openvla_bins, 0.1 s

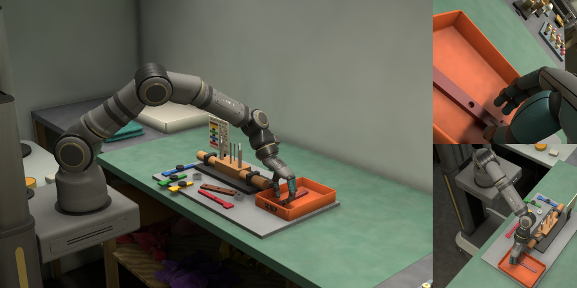R 183 144 1555, 1 94 34, 63 26 -73, 25, tips 13 21 104, 20 58 106, 5 57 105. Base. Camera 711, -1 -94 -34

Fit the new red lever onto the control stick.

120 119 124 128 124 127 78 128 128 128 128 128 128 128 128 128 128 128 128
